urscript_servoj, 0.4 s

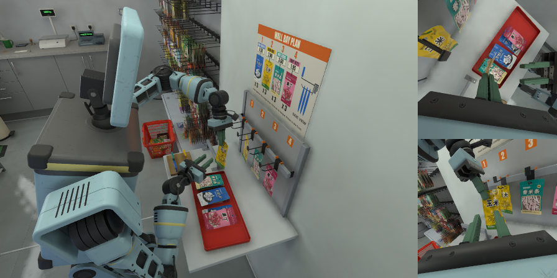R joints 34 10 -61 123 -35 -46 -133, 417 92 1013, 83 56 0, 56 -83 -3, 30. L joints 126 41 -107 97 114 -68 161, 507 153 1038, -2 -32 -95, -94 -32 13, 2. Torso joints 462. Base. Camera 207 -622 1674, 24 77 -59, 96 -29 0
servoj([0.5871, 0.1740, -1.0585, 2.1520, -0.6189, -0.7950, -2.3224]) # right
rq_move(186) # right
servoj([2.1965, 0.7122, -1.8691, 1.6938, 1.9935, -1.1917, 2.8016]) # left
rq_move(251) # left
set_torso([0.462])
set_base([0.000, 0.000, 0.0000])

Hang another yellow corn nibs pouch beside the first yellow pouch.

servoj([0.7218, 0.0854, -1.0774, 1.9012, -0.5941, -0.5227, -2.2575]) # right
servoj([2.1890, 0.6378, -1.9147, 1.4878, 2.0102, -1.2539, 2.8193]) # left
rq_move(255) # left
set_torso([0.463])
set_base([0.000, 0.000, -0.0001])
